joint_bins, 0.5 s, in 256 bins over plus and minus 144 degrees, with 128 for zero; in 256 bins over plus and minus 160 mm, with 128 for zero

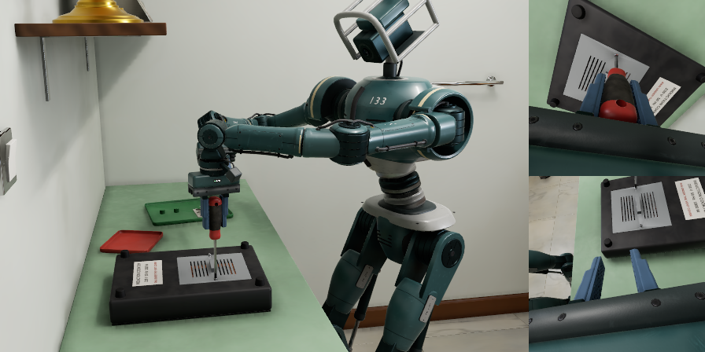R joints 33 65 -29 109 -72 67 -48, 446 -218 230, 20 74 -64, 97 -25 2, 36. L joints 88 6 -82 45 -97 93 122, 606 63 208, 1 0 -100, 99 -13 1, 31. Torso joints 414. Base. Camera 1179 1267 659, -49 -83 -25, -86 51 -1

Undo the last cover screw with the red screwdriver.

128 128 128 128 128 128 128 83 128 128 128 128 128 128 145 1 128 128 128 128
